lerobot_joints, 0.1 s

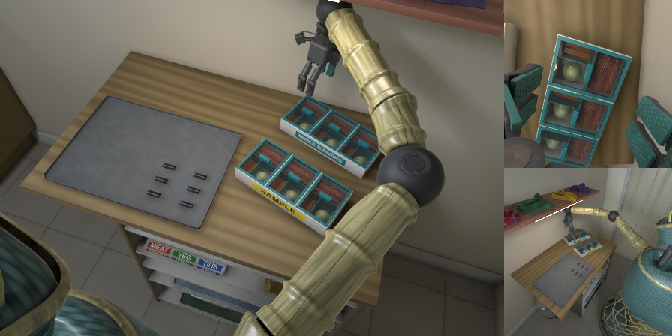R joints 108 38 75 64 -75 -93 -36, 935 -345 190, 0 1 -100, 87 -49 -1, 100. Torso joints 591. Base. Camera 43 -258 954, 58 5 -82, 16 -99 5
{"j1.pos": 108.1, "j2.pos": 37.8, "j3.pos": 75.3, "j4.pos": 63.6, "j5.pos": -75.1, "j6.pos": -93.1, "j7.pos": -36.4, "grip.pos": 89, "t1.pos": 591.2, "forward.pos": 0.0, "left.pos": 0.0, "turn_left.pos": 0.0}

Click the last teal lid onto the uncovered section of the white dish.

{"done": true}
